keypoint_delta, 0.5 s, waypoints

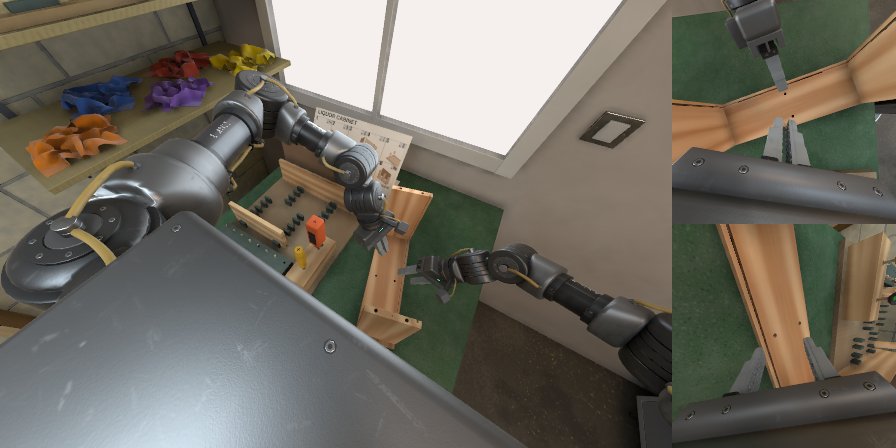R 230 683 268, -59 78 19, -75 -62 23, 54. L 138 584 311, 36 92 -17, -74 16 -65, 6. Base. Head 34 55. Camera 761, 0 82 57, 100 0 0

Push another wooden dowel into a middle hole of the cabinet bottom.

R500500500 L530603490456504486452512471 B500500500
